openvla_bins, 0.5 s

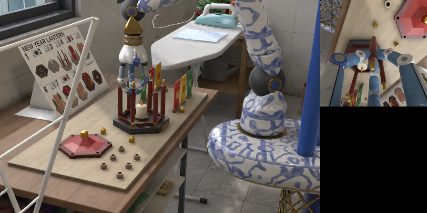R -86 -54 1485, -3 94 35, -94 -15 32, 11, tips 0 -15 146, 11 6 146, -11 7 146. Base. Camera 671, 3 -93 -36

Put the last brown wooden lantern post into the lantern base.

132 120 171 128 128 128 0 128 128 128 128 128 128 128 128 128 128 128 128
